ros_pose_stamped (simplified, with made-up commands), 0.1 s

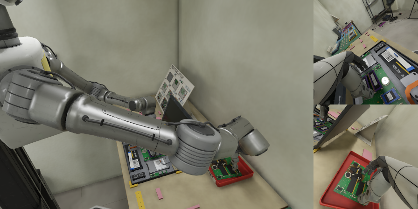R 711 -341 918, 1 0 -100, 43 90 0, 71, tips 12 8 134, 25 94 135, 7 95 135, -11 43 72. L 469 -52 896, 0 1 -100, 22 98 1, 67, tips 12 -9 134, 25 -92 136, 7 -92 136, -11 -43 71. Base. Camera 153 -720 1602, 40 75 -52, 86 -50 -6
right_pose: {position: {x: 0.7106, y: -0.3408, z: 0.9178}, orientation: {x: 0.220, y: 0.975, z: 0.001, w: 0.003}}
right_gripper: {position: 0.0705}
right_thumb: {thumb_x: 0.0115, thumb_y: 0.0076, thumb_z: 0.1341}
right_index: {index_x: 0.0255, index_y: 0.0942, index_z: 0.1354}
right_middle: {middle_x: 0.0069, middle_y: 0.0946, middle_z: 0.1353}
right_ring: {ring_x: -0.0106, ring_y: 0.0431, ring_z: 0.0716}
left_pose: {position: {x: 0.4690, y: -0.0525, z: 0.8957}, orientation: {x: 0.111, y: 0.994, z: 0.003, w: 0.002}}
left_gripper: {position: 0.0674}
left_thumb: {thumb_x: 0.0117, thumb_y: -0.0088, thumb_z: 0.1343}
left_index: {index_x: 0.0254, index_y: -0.0924, index_z: 0.1356}
left_middle: {middle_x: 0.0069, middle_y: -0.0924, middle_z: 0.1357}
left_ring: {ring_x: -0.0106, ring_y: -0.0434, ring_z: 0.0713}
base: {forward: 0.0000, left: 0.0000, turn_left: 0.000}

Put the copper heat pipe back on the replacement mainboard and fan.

right_pose: {position: {x: 0.7103, y: -0.3405, z: 0.9212}, orientation: {x: 0.220, y: 0.976, z: 0.002, w: 0.001}}
right_thumb: {thumb_x: 0.0113, thumb_y: 0.0080, thumb_z: 0.1340}
right_index: {index_x: 0.0255, index_y: 0.0942, index_z: 0.1355}
right_middle: {middle_x: 0.0069, middle_y: 0.0943, middle_z: 0.1354}
right_ring: {ring_x: -0.0108, ring_y: 0.0434, ring_z: 0.0713}
left_pose: {position: {x: 0.4693, y: -0.0525, z: 0.8984}, orientation: {x: 0.111, y: 0.994, z: 0.001, w: 0.001}}
left_gripper: {position: 0.0672}
left_thumb: {thumb_x: 0.0121, thumb_y: -0.0096, thumb_z: 0.1344}
left_index: {index_x: 0.0255, index_y: -0.0924, index_z: 0.1356}
left_middle: {middle_x: 0.0069, middle_y: -0.0918, middle_z: 0.1357}
left_ring: {ring_x: -0.0106, ring_y: -0.0427, ring_z: 0.0712}
base: {forward: 0.0002, left: -0.0001, turn_left: 0.000}
